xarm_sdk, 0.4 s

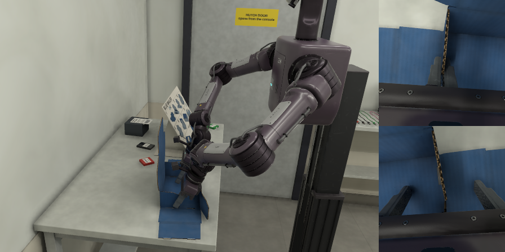R 477 -117 18, 44 0 -90, 1 -100 0, 108. L 469 118 25, 46 2 -89, 5 -100 0, 2. Base. Camera 406 1116 742, 2 -93 -37, -100 -4 3
right.set_servo_cartesian([477.1, -116.5, 17.8, -179.9, -25.8, 0.4])
right.set_gripper_position(834)
left.set_servo_cartesian([469.2, 117.5, 24.8, -179.9, -27.6, 2.6])
left.set_gripper_position(19)
base.move(0.0, 0.0, 0.0)

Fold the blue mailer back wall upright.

right.set_servo_cartesian([472.9, -118.6, 18.2, -180.1, -26.4, 2.7])
right.set_gripper_position(525)
left.set_servo_cartesian([468.2, 118.1, 16.5, -179.8, -25.9, 2.4])
left.set_gripper_position(3)
base.move(-0.1, 0.0, 0.0)
